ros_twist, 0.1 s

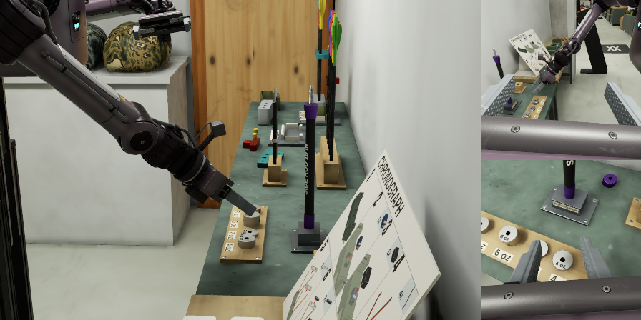R 483 -271 98, 69 30 -66, 40 -92 0, 47. L 296 155 383, 9 -99 -7, -99 -8 -14, 110. Base. Camera 478 -1564 583, 0 96 -29, 100 0 -1

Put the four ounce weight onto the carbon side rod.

right_twist: {linear: {x: -0.003, y: -0.006, z: -0.085}, angular: {x: 0.03, y: -0.03, z: 0.01}}
right_gripper: {position: 0.045}
left_twist: {linear: {x: 0.004, y: -0.001, z: -0.001}, angular: {x: 0.00, y: 0.00, z: 0.00}}
left_gripper: {position: 0.110}
cmd_vel: {linear: {x: 0.000, y: 0.000}, angular: {z: 0.00}}
